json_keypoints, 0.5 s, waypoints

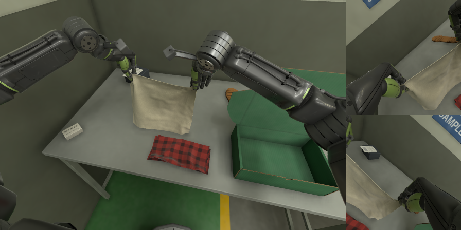R 562 36 263, 8 7 -99, 99 11 9, 0, tips 13 45 123, 22 49 125, 3 48 126, -12 47 121, -27 49 109. L 566 274 269, 8 -9 -99, -97 21 -9, 0, tips 12 -39 125, 21 -47 125, 8 -50 125, -10 -43 56, -22 -42 51. Base. Head 12 47. Camera 102 19 596, 67 14 -73, 21 -98 0
{"right": {"points": [552.5, 28.4, 382.6, 552.5, 35.4, 262.4, 572.4, 37.5, 264.2], "thumb": [13.1, 44.7, 123.4], "index": [22.2, 49.2, 125.3], "middle": [3.0, 48.2, 126.4], "ring": [-12.0, 47.3, 121.5], "little": [-27.3, 49.1, 109.3]}, "left": {"points": [557.4, 284.1, 388.4, 556.7, 275.6, 268.3, 576.2, 271.5, 270.2], "thumb": [11.9, -39.0, 124.9], "index": [20.7, -47.0, 124.5], "middle": [8.1, -50.2, 125.3], "ring": [-9.8, -42.5, 55.9], "little": [-22.0, -41.6, 50.9]}, "base": [0.0, 0.0, 0.000], "head": [0.209, 0.816]}

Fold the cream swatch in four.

{"right": {"points": [600.8, 25.9, 327.2, 608.4, 34.3, 207.3, 628.5, 36.4, 210.5], "thumb": [18.4, 70.6, 110.5], "index": [18.8, 31.8, 117.5], "middle": [4.8, 39.0, 121.2], "ring": [-12.0, 47.2, 121.5], "little": [-28.0, 49.4, 109.3]}, "left": {"points": [606.7, 286.8, 333.6, 612.9, 277.0, 213.8, 632.3, 272.9, 216.8], "thumb": [17.0, -64.3, 114.4], "index": [19.5, -36.3, 120.1], "middle": [5.0, -39.6, 120.0], "ring": [-9.9, -42.4, 55.9], "little": [-21.6, -41.5, 51.4]}, "base": [-0.1, -0.1, 0.000]}
